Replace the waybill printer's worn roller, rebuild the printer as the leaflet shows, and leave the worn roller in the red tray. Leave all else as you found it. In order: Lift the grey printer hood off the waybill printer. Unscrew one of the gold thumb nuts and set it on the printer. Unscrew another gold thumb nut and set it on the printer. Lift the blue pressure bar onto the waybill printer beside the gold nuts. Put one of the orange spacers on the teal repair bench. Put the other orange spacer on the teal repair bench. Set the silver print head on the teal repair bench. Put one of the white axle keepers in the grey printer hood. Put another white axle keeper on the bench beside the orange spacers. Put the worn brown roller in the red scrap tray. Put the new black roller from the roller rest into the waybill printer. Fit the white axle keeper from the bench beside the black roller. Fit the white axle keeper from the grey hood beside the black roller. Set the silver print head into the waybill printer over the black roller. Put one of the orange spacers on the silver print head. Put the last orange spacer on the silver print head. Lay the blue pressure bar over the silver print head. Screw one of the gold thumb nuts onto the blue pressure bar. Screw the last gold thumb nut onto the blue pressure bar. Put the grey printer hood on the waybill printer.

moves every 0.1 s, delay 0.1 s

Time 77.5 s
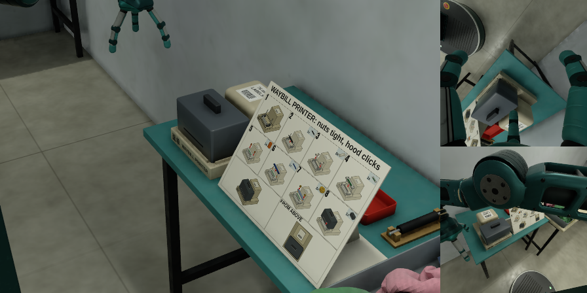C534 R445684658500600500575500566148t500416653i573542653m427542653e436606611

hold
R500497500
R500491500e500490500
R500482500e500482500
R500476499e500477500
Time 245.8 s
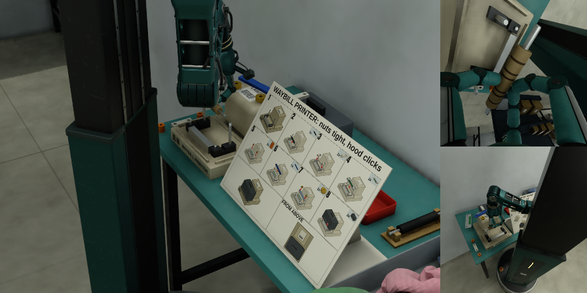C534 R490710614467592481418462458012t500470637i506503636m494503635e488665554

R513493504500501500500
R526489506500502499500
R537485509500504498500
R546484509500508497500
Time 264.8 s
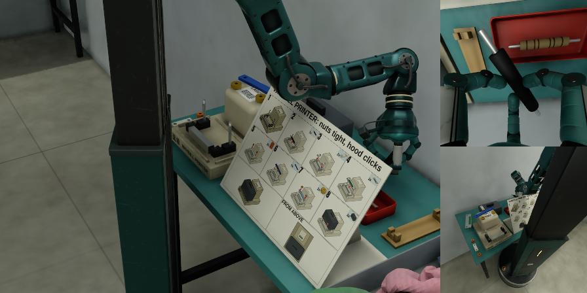C534 R599720560503600501506499600026t500480635i520512636m482510635e538660555

R472487545500476498500
R471487545500476498500
R470486543500475498500
R469486543500475498500
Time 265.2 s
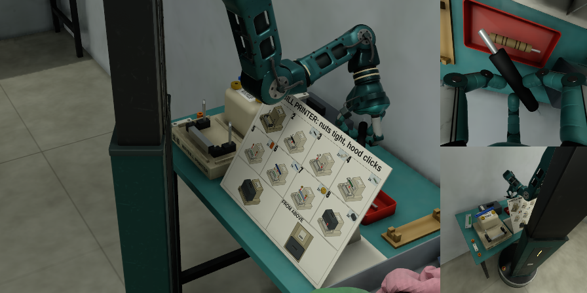C534 R586714579506600502469500595026t500480635i520512636m482510635e525663558

R468486542499475498500
R466486541499475498500
R465487540499476498500
R463487539499476498500
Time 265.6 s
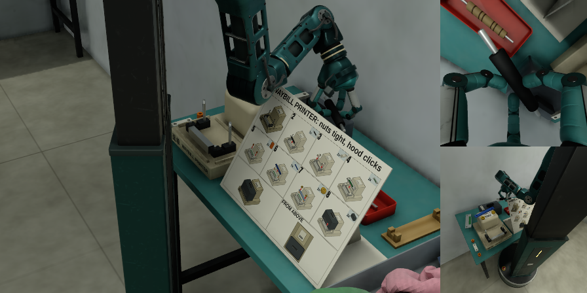C534 R572708598510600502436504577026t500480635i520512636m482510635e517665558

R461488536498476498500
R459488534498476499500
R457488531499476500500
R454490527500477500500
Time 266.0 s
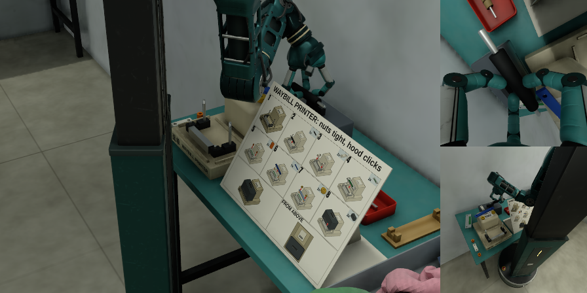C534 R554702613512599503413509548026t500480635i520512636m482510635e512665560

R451491523501478501500
R449493516501479503500
R448495510502481504500
R447498502505484506500
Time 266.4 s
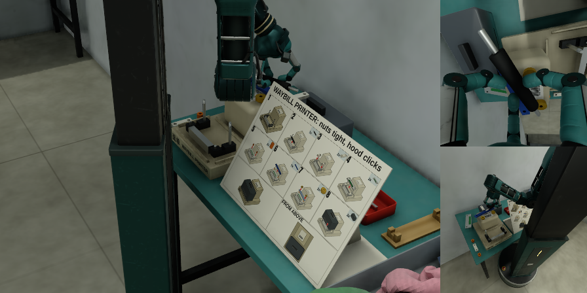C534 R532699622509599507402508517026t500480635i520512636m482510635e508665560

R448501495507487509500
R453504487508490511500
R459506483509494512500
R472505485508497510500
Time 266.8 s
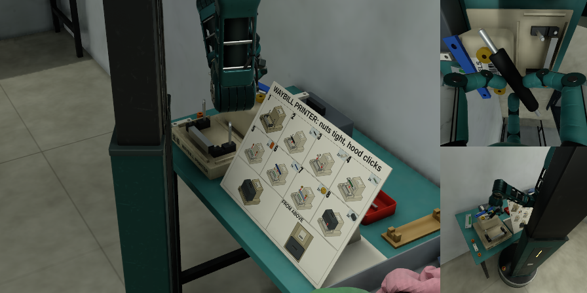C534 R512699620497599516400497500026t500480635i520512636m482510635e507666550

R484504490505499507500
R493502495502500504500
hold
hold
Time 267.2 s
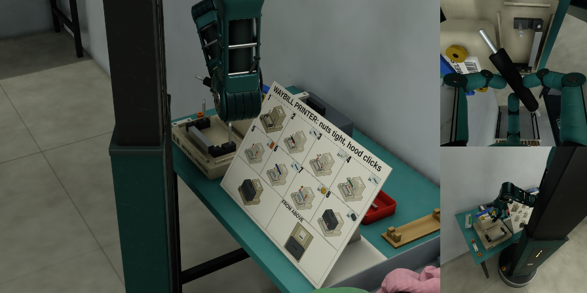C534 R503701616486596524401487496026t500480635i520512636m482510635e509666541

hold
R500500500
hold
R501500500 B499500500
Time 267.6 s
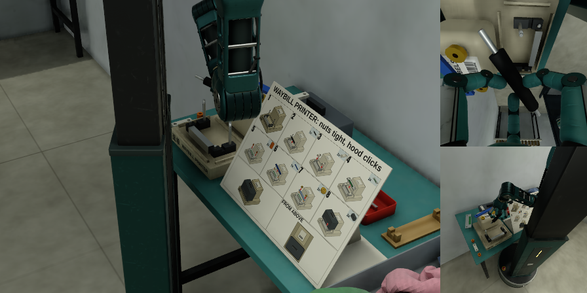C534 R503701616486596524401487496026t500480635i520512636m482510635e509666541

B498500498
R502500500500499500500 B497500497
R503500500 B496500495
R504499500 B495500494
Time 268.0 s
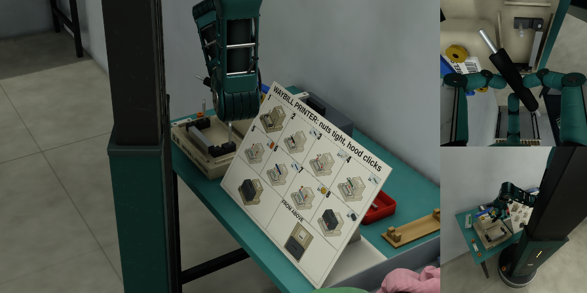C534 R504701616486596524401487496026t500480635i520512636m482510635e508666541

R504499500 B494500493
R505500500500499500500 B493500493
R505500500 B492500491
R505499501500498500500 B491500490
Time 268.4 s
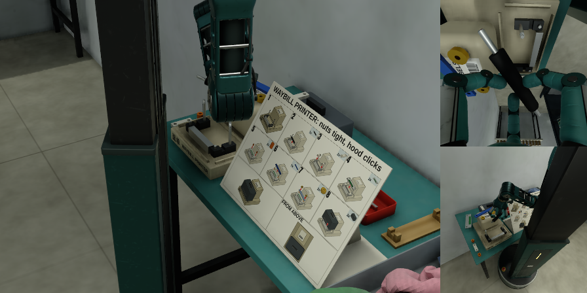C534 R504701615486596524401486497026t500480635i520512636m482510635e505666540

R506499501 B490500490
R506500501500498500500 B489500489
R506500501 B488500488
R507499500500498499500 B487500487
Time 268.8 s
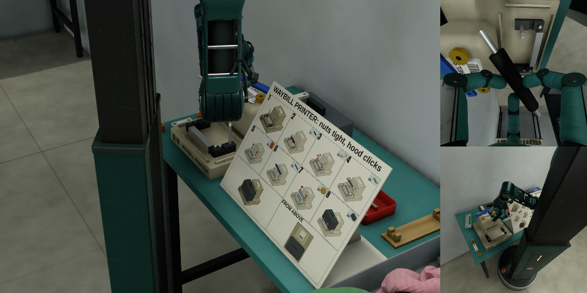C534 R505701615486596524401486498026t500480635i520512636m482510635e500666539

R507499501500497499500 B487500486
R507500501500497500500 B487500485
R508500501500498500500 B486500485
R508500501500498500500 B485500485
